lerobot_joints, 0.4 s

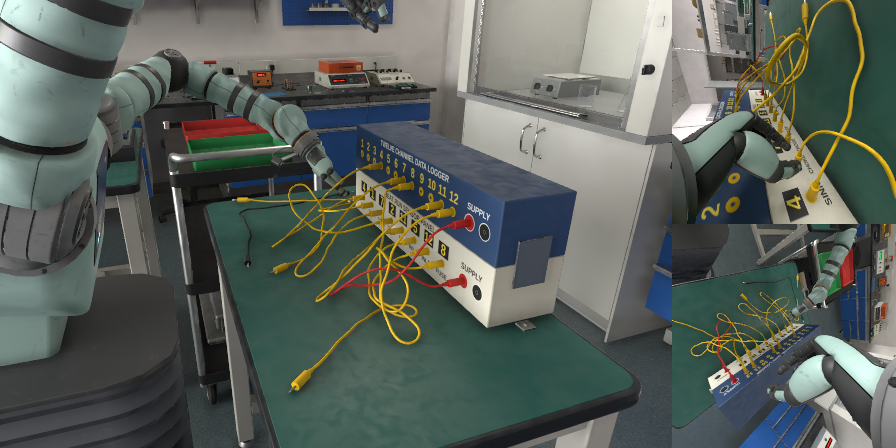R joints 169 50 -127 76 -56 89 91, 503 -98 452, 45 -38 -80, 0 90 -43, 9, tips 13 24 104, 13 54 105, 5 37 63. L joints 99 85 -104 100 -34 26 58, 590 270 84, 62 -5 -78, 4 100 -3, 9, tips 13 -24 104, 13 -54 105, 5 -36 62. Torso joints 177. Base. Camera 218 -733 458, 31 87 -39, 94 -34 -1
{"right_j1.pos": 168.8, "right_j2.pos": 49.6, "right_j3.pos": -126.9, "right_j4.pos": 75.5, "right_j5.pos": -56.3, "right_j6.pos": 88.5, "right_j7.pos": 90.7, "right_grip.pos": 11, "right_thumb_x.pos": 12.8, "right_thumb_y.pos": 24.2, "right_thumb_z.pos": 104.2, "right_index_x.pos": 13.2, "right_index_y.pos": 54.2, "right_index_z.pos": 105.3, "right_middle_x.pos": 5.0, "right_middle_y.pos": 36.6, "right_middle_z.pos": 62.7, "left_j1.pos": 99.1, "left_j2.pos": 84.9, "left_j3.pos": -103.6, "left_j4.pos": 99.6, "left_j5.pos": -33.5, "left_j6.pos": 26.4, "left_j7.pos": 58.2, "left_grip.pos": 11, "left_thumb_x.pos": 12.7, "left_thumb_y.pos": -24.0, "left_thumb_z.pos": 104.0, "left_index_x.pos": 12.6, "left_index_y.pos": -54.3, "left_index_z.pos": 105.3, "left_middle_x.pos": 5.3, "left_middle_y.pos": -36.4, "left_middle_z.pos": 62.3, "t1.pos": 176.7, "forward.pos": 0.0, "left.pos": 0.0, "turn_left.pos": 0.0}

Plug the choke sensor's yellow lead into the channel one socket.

{"right_j1.pos": 168.8, "right_j2.pos": 49.6, "right_j3.pos": -126.9, "right_j4.pos": 75.6, "right_j5.pos": -56.4, "right_j6.pos": 88.5, "right_j7.pos": 90.7, "right_grip.pos": 11, "right_thumb_x.pos": 12.9, "right_thumb_y.pos": 24.3, "right_thumb_z.pos": 104.2, "right_index_x.pos": 12.4, "right_index_y.pos": 55.2, "right_index_z.pos": 105.4, "right_middle_x.pos": 4.9, "right_middle_y.pos": 36.6, "right_middle_z.pos": 62.8, "left_j1.pos": 92.6, "left_j2.pos": 88.7, "left_j3.pos": -95.6, "left_j4.pos": 93.0, "left_j5.pos": -34.0, "left_j6.pos": 53.0, "left_j7.pos": 31.0, "left_grip.pos": 11, "left_thumb_x.pos": 13.2, "left_thumb_y.pos": -23.8, "left_thumb_z.pos": 104.0, "left_index_x.pos": 12.8, "left_index_y.pos": -54.9, "left_index_z.pos": 105.2, "left_middle_x.pos": 5.2, "left_middle_y.pos": -36.6, "left_middle_z.pos": 62.0, "t1.pos": 176.7, "forward.pos": 0.0, "left.pos": 0.0, "turn_left.pos": 0.0}
